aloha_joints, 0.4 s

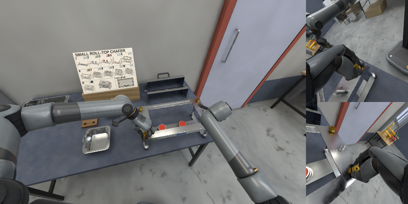R joints 14 27 -22 98 -4 -85 68, 590 -296 189, 1 0 -100, 75 -66 1, 19, tips 17 29 123, 25 65 125, 6 64 124, -14 43 56. L joints 52 63 -71 113 100 -50 -53, 456 95 189, 1 1 -100, 19 98 1, 14, tips 19 -33 122, 25 -60 123, 6 -66 124, -14 -43 56. Torso joints 802. Base. Camera 129 10 779, 70 8 -71, 12 -99 0
[0.908, 1.096, -1.239, 1.975, 1.739, -0.869, -0.921, 0.15, 0.019, -0.033, 0.122, 0.025, -0.060, 0.123, 0.006, -0.066, 0.124, -0.014, -0.043, 0.056, 0.250, 0.472, -0.390, 1.703, -0.062, -1.477, 1.186, 0.19, 0.017, 0.029, 0.123, 0.025, 0.065, 0.125, 0.006, 0.064, 0.124, -0.014, 0.043, 0.056, 0.802, 0.000, 0.000, 0.000]

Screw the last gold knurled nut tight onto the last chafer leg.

[0.907, 1.094, -1.239, 1.971, 1.739, -0.869, -0.924, 0.00, 0.016, -0.046, 0.118, 0.025, -0.058, 0.122, 0.006, -0.059, 0.122, -0.013, -0.042, 0.057, 0.253, 0.472, -0.389, 1.699, -0.060, -1.476, 1.184, 0.04, 0.019, 0.036, 0.121, 0.025, 0.061, 0.123, 0.006, 0.062, 0.123, -0.013, 0.043, 0.057, 0.802, 0.000, 0.000, 0.000]
